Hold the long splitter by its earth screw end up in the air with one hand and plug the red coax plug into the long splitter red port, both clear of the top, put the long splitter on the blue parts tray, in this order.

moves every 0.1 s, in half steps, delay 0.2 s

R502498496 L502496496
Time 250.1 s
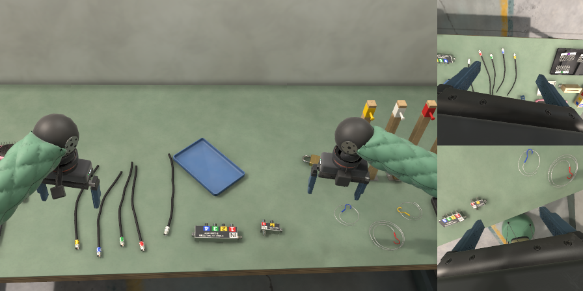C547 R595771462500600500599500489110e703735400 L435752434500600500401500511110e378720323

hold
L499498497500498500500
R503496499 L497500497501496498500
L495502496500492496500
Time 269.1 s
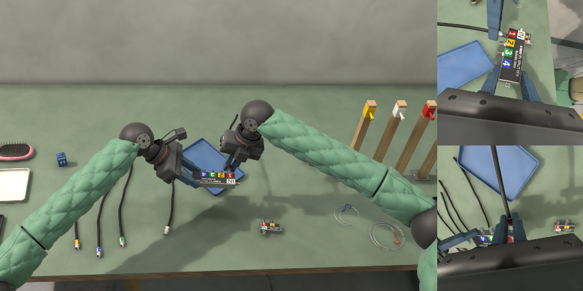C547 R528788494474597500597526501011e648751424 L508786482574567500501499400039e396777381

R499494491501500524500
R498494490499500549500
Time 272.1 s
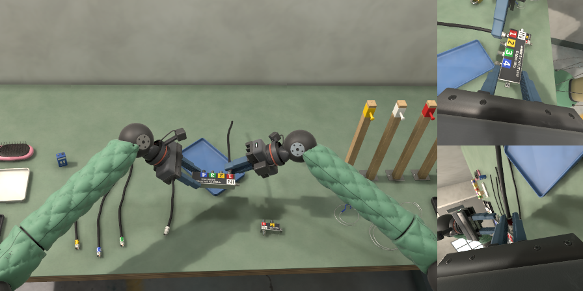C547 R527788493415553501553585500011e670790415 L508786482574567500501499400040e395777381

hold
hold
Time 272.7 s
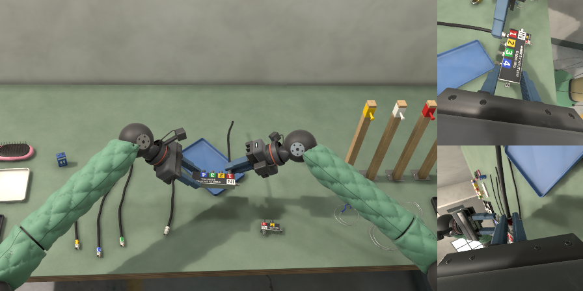C547 R527788493420560501560580500011e669787416 L508786482574567501501499400040e395777381

R502498490497500440500e439388531
R504496491497500436500e422380530
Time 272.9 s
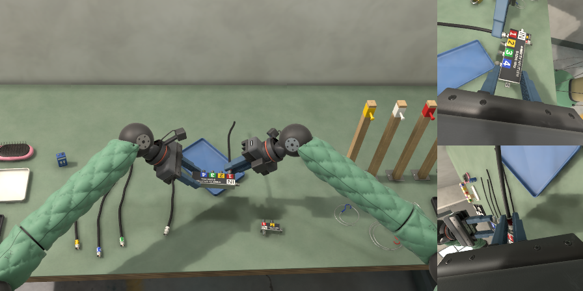C547 R527788492434575501575566499011e666777419 L507786482574567501502499400040e395776380

R504496491498500436500e412392524
R506494492497500445500e410416519
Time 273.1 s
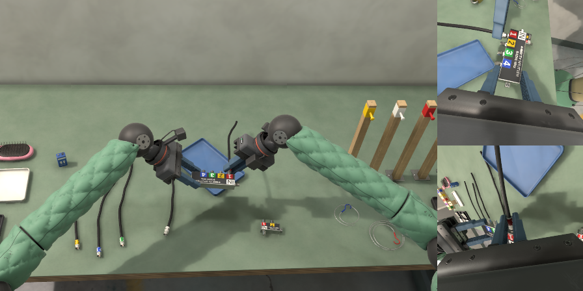C547 R528788492448586501585552499011e660763422 L507786482574567501502500400040e395777381

R504494491498500458500
R501498492499498493500
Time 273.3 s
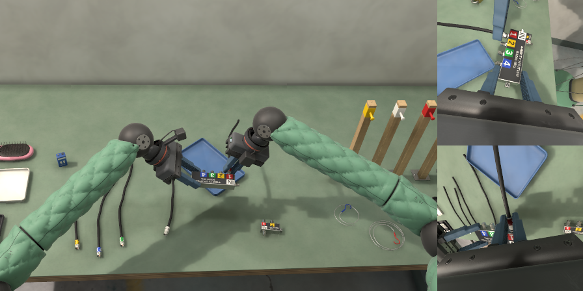C547 R528788492468595500595532498011e652753423 L507786482574567501502500400040e395776381

R499494493500498526500
R501496492499500549500 L507496503
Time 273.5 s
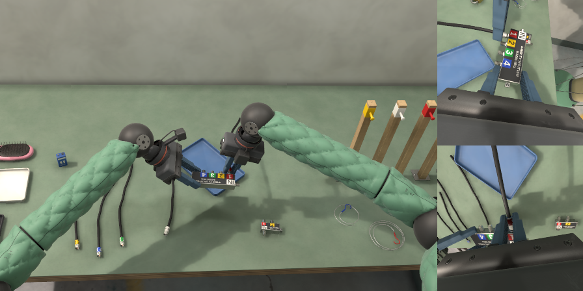C547 R528788492473596501596527499011e650751424 L507786482574567501502500400040e395776381

R497492492499500560500e561606484 L503494503
R495494491500498563500e554614479 L501494503
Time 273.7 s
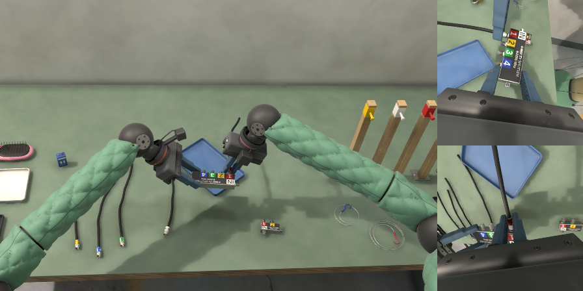C547 R528788492456590501590544498011e657760422 L508786482574567501502499400040e396776381

R493492491502498564500
R496494490501500555500 L500496504503492499500
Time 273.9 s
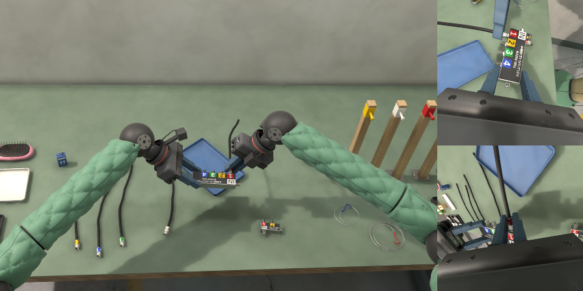C547 R528788492436577501577564498011e665771420 L508786482574567501502499400040e395776381

R498494490501500544500
R498494490500498526500 L500496504
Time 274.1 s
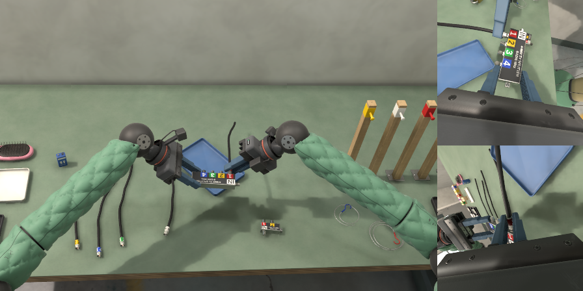C547 R527788492422562501562578498011e669783417 L508786482574567501501500400040e395776380

hold
R498494490
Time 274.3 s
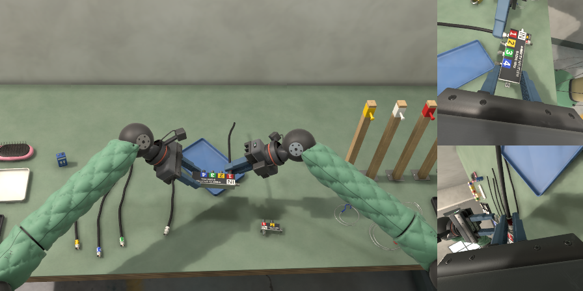C547 R527788492416554501554584499011e670790415 L508786482574567501501500400040e395776380

R499496491499498502500
hold
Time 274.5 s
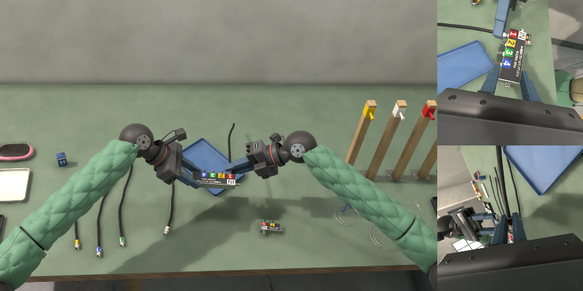C547 R527787492415553502553585499011e670790415 L508786482574567501501500400040e395776380

L502496505
R500494496 L500494504502494501500
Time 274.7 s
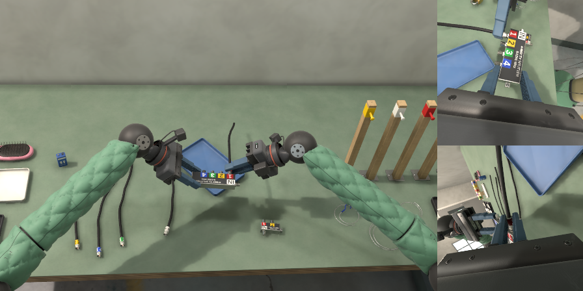C547 R527788492415553501553585499011e670791415 L508786482574567501502500400040e395776380

R498494499498496499500 L501494503502496501500
R499496502 L501494503500500500500
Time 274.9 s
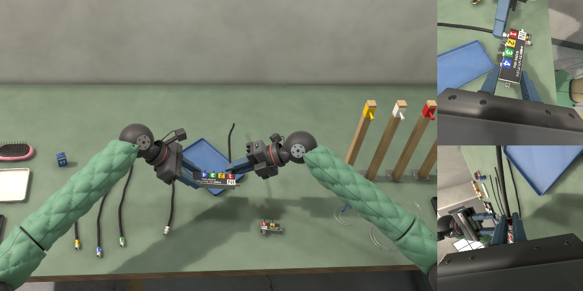C547 R527788492415553501553585499011e670791415 L508786482574567501502500400040e395776381

R501496503497498501500 L500496500500502500500
R503496503497498501500 L503496499
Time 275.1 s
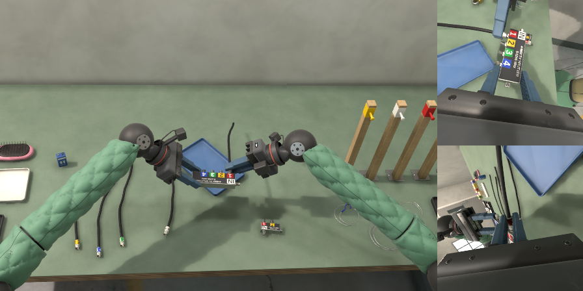C547 R527788493415553500553585499011e669790416 L507786482574567501501500400039e396776381

R503494503 L502496496502502501500
L502494494
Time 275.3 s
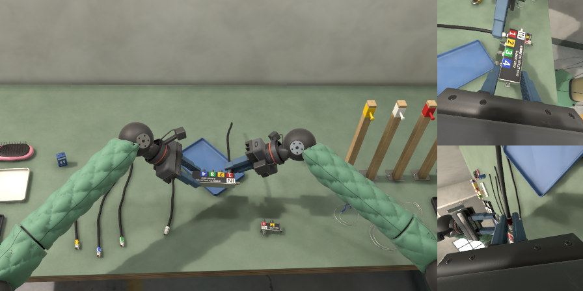C547 R527788493415553498553585498011e668791416 L508786483574567501502500400039e396777381

R502494501 L502494494500504500500
hold
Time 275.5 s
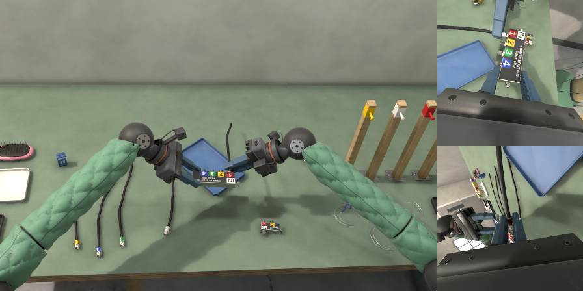C547 R527788493415553498553585498011e668791416 L508786483574567502502501400039e395776381

hold
R503496499 L502496494500502500500
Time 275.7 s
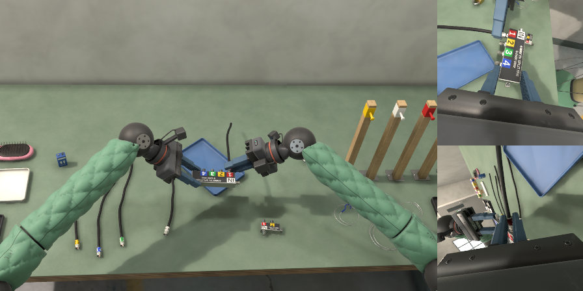C547 R527787493415553498553585498011e668790416 L507786483574567502502500400039e395776381

R502496494502502501513
hold
L503496497500500500500
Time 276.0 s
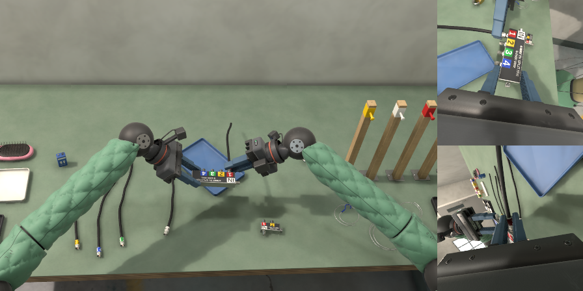C547 R527788493415553498553585498011e668791416 L508786482574567502502500400039e395776381

hold
hold
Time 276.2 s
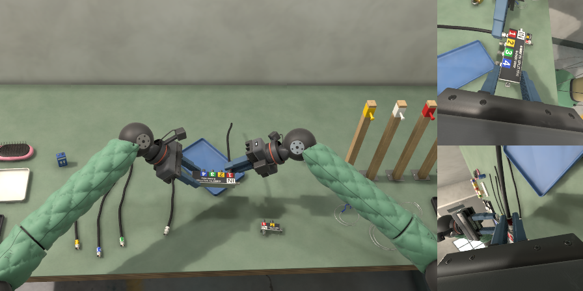C547 R527787493415553499553585498024e669791416 L508786482574567501501500400039e396777381

L501494498
hold
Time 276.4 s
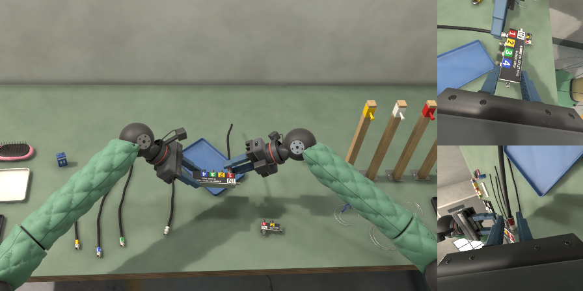C547 R527787493415553499553585498024e669791416 L508786482574567501502500400039e396777381

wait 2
R518486499
R536476498500500500503
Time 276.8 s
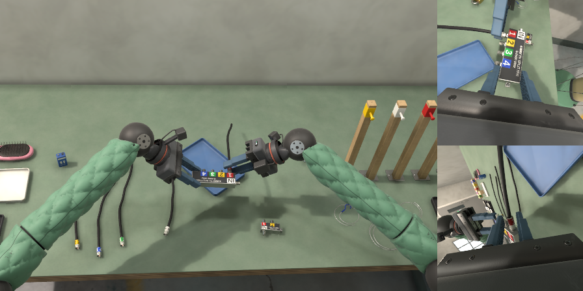C547 R527787493415553499553585498024e669791416 L508786482574567501502500400039e396776381

R546466498500500496500e518478499
R547462496500500489514e516462503 L502496501501502498500
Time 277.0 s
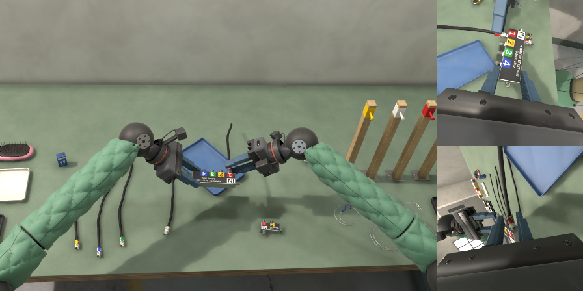C547 R531785493415553499553585498024e671790415 L508786482574567501502500400039e396776381

R554448496500500478500e511432509 L501500518501510498500
R558438496501500468509 L501506539501518498500
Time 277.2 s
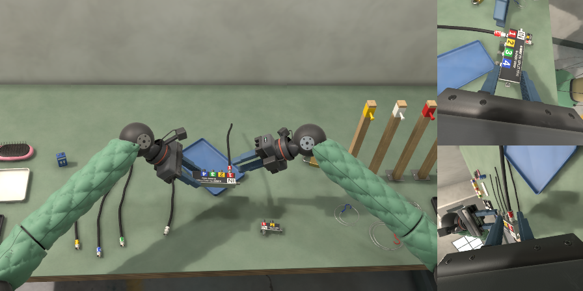C547 R537780493418558499558582498038e675785415 L508786483574567500500500400039e396777381

R555438497499500465500 L501514565501530498500
R547450496501500468503 L499520584503538499500
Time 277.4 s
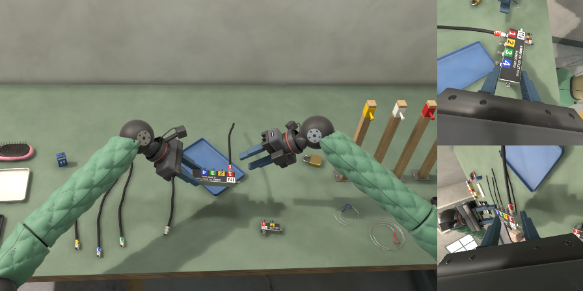C547 R542775493424565499565576498047e677775415 L508787487574567496494500400039e399778386

R534462497499500476500 L502522594503542499500
R523474497500500485500 L501520596504542500500
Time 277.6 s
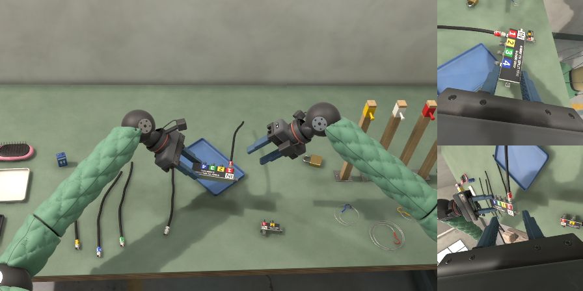C547 R547770493433574500574567498050e678766416 L507790496574566485480501402039e408780395

R512484496 L501520596504542500500e634492610
L500520589504540500500e639478602
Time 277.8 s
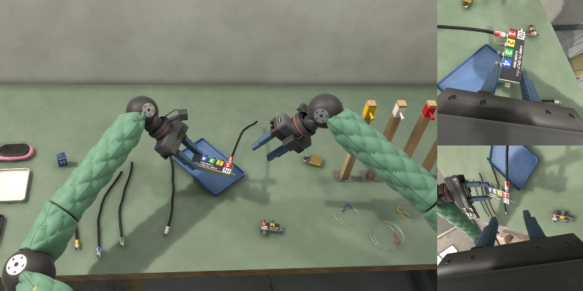C547 R549767493437578499578563498050e678762416 L507792507571566474464502407039e420781407

L499526574504534500500
L500536556502526501500
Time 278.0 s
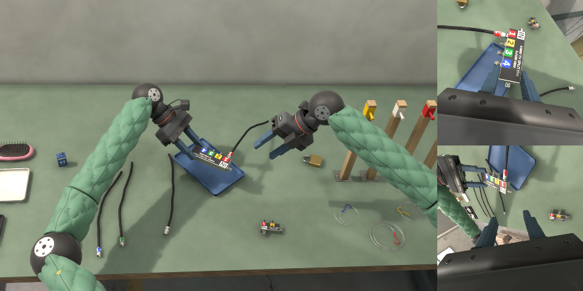C547 R550767493438578499578562498050e678761416 L506796520565566462447504415039e433779417

L499548532502516501500
R500496496 L501552513502508501500
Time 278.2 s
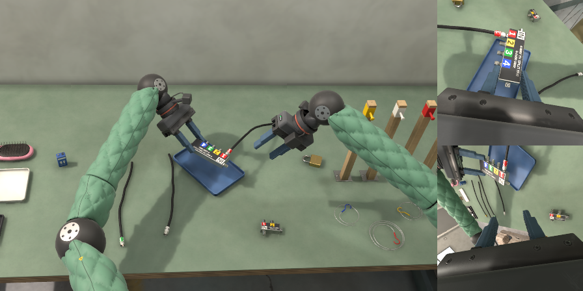C547 R550767493438578499578562498050e678761416 L506801526562566457440504420039e444777424

L499546502
L501530498
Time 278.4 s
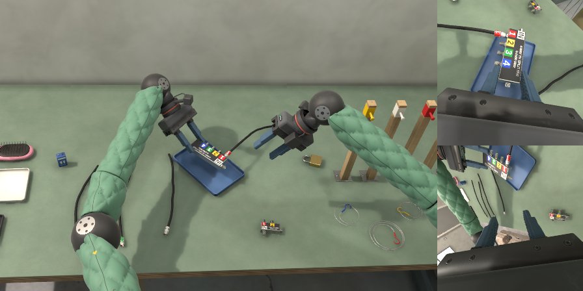C547 R550767493438578499578562498050e678761416 L506807527560566456438504422039e448779425

L502512496
hold
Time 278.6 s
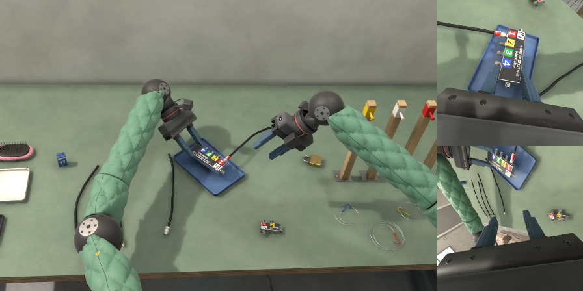C547 R550767493438578499578562498050e678761416 L506810527560567456438504422039e449780425

hold
L502494496
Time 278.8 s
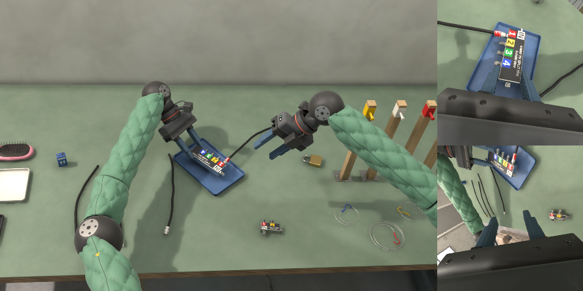C547 R550767493438578499578562498050e678761416 L506811527560567456438504422039e449781425

R502496496
hold
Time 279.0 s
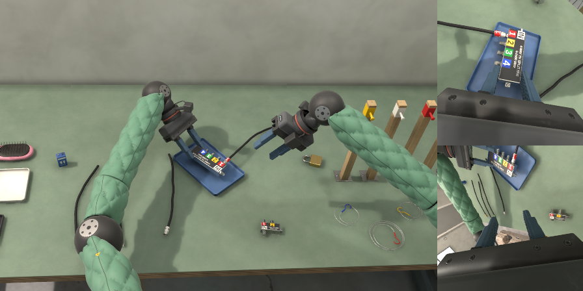C547 R550767493438578499578562498050e678761416 L506811527560567456438504422039e449781425

L502502496498500499500
L500514496
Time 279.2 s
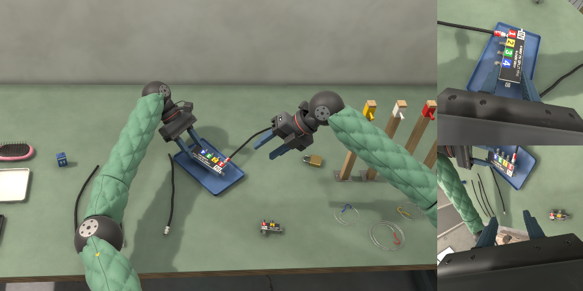C547 R550767493438578499578562498050e678761416 L506811527560567456438504422039e449781425

R503498499 L500520496
L500518496
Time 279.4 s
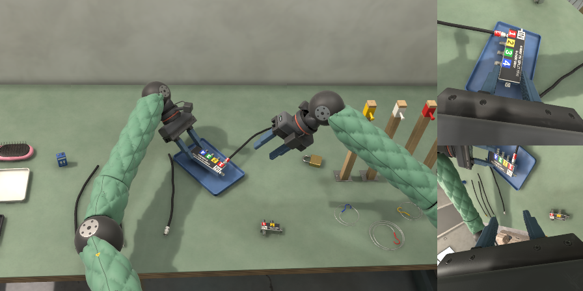C547 R550766492438578499578562498050e678761416 L506812526560566456438504422039e449782425

L502512496499500502517
hold
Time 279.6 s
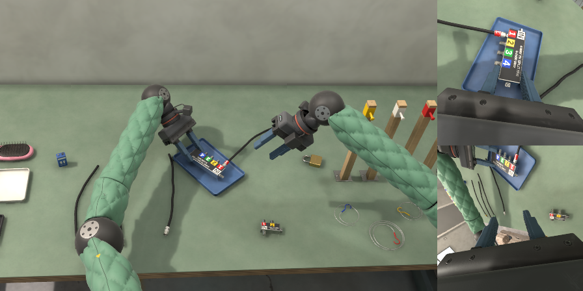C547 R550767493438578499578562498050e678761416 L506815526560566456438504422039e449783425

R502496496 L502496496500500500500
L502496496
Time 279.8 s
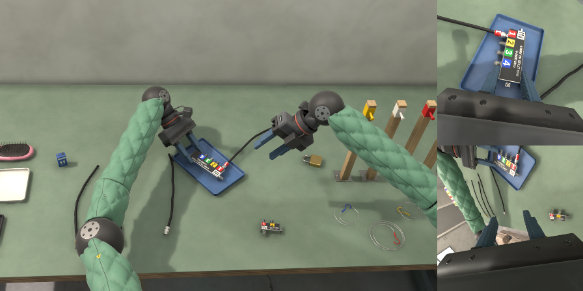C547 R550767493438578499578562498050e678761416 L506816526560566455438503422056e449783425

hold
hold
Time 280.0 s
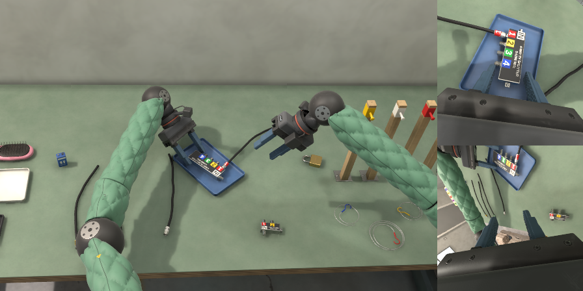C547 R550767493438578499578562498050e678761416 L506816526560566455438503422056e449783425

L499478497
L496458500
L492440499e525468517
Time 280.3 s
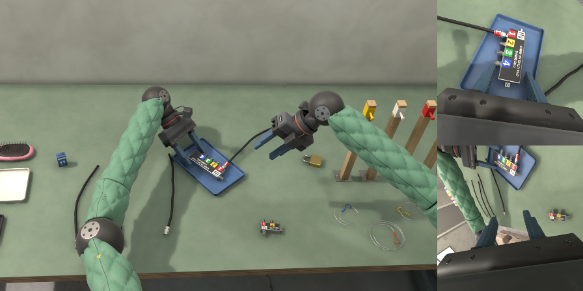C547 R550767493438578499578562498050e678761416 L506816526560566455438503422056e449783425

L492430494e520464515
L487418484e506468507
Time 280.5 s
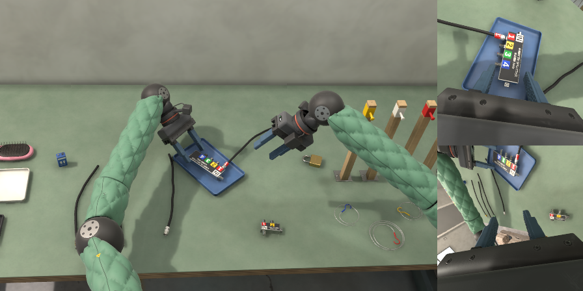C547 R550767493438578499578562498050e678761416 L504809527560566455438503422056e449780426

L485418474e496474500
L487428475
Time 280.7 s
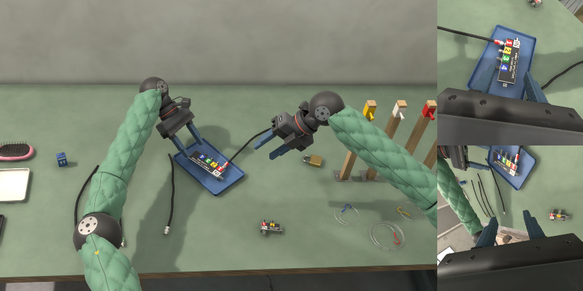C547 R550767493438578499578562498050e678761416 L503800525560566455438503421056e446776425

L489438480
L494458484
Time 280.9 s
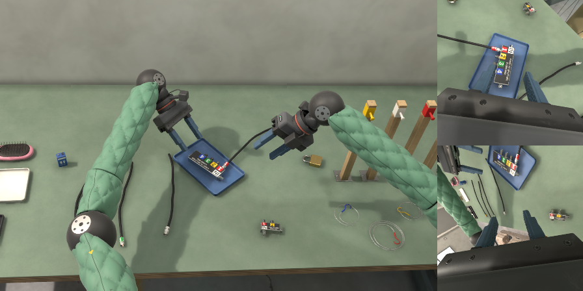C547 R550767493438578499578562498050e678761416 L501792523560567456438503421056e443773423

L496470488
hold
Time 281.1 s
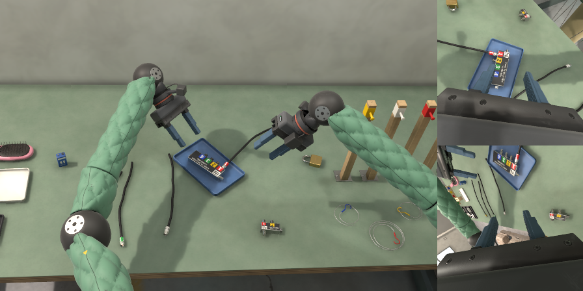C547 R550767493438578499578562498050e678761416 L500788522560567456438503421056e441772423

L502492496
hold
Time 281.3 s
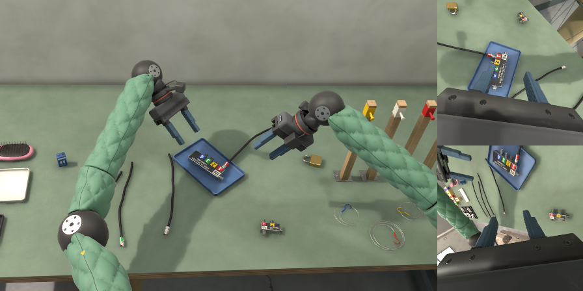C547 R550767493438578499578562498050e678761416 L500786521560566455438503421056e441771422

L502494496
hold
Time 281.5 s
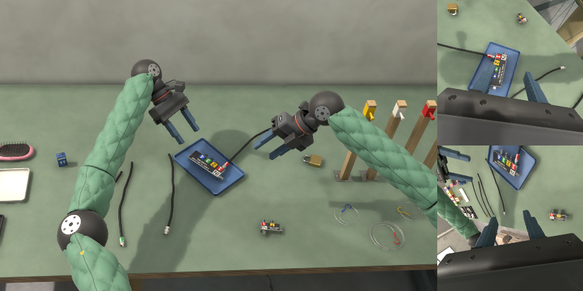C547 R550767493438578499578562498050e678761416 L500786521560566455438503421056e441771422

L502496496
hold
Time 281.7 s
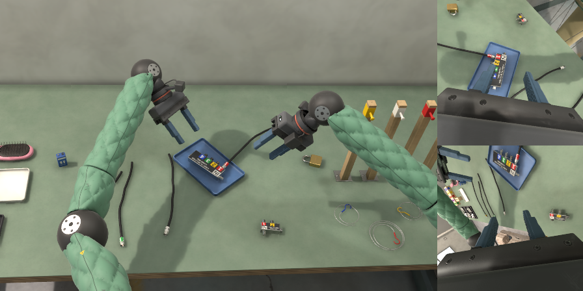C547 R550767493438578499578562498050e678761416 L500786521560566455438503422056e441771422

L504496495
hold
hold
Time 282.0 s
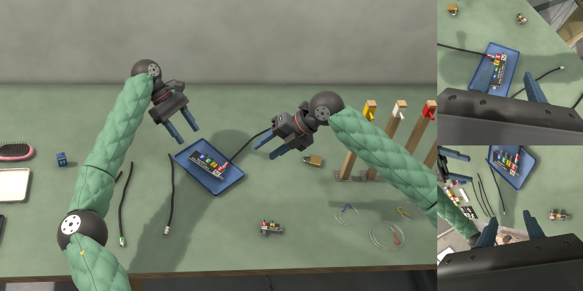C547 R550767493438578499578562498050e678761416 L500786521560566455438503422056e441771422

hold
hold
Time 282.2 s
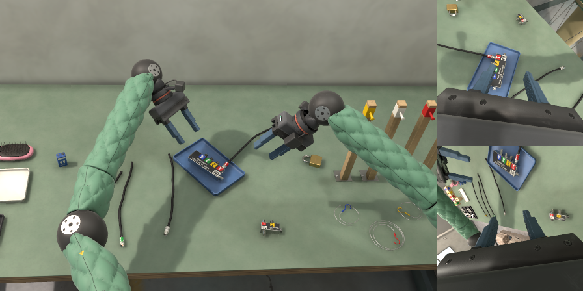C547 R550767493438578499578562498050e678761416 L500786521560566455438503422056e441771422

hold
hold
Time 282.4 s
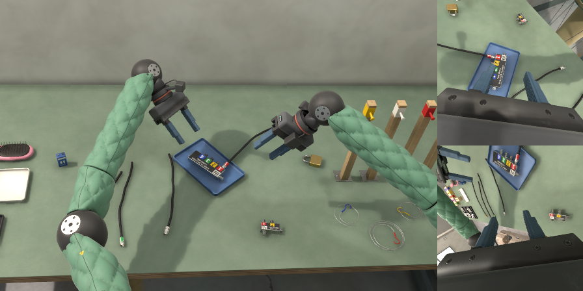C547 R550767493438578499578562498050e678761416 L500786521560566455438503422056e441771422

hold
hold
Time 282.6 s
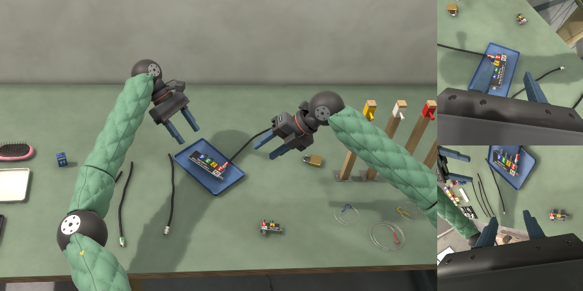C547 R550767493438578499578562498050e678761416 L500786521560566455438503422056e441771422

hold
hold
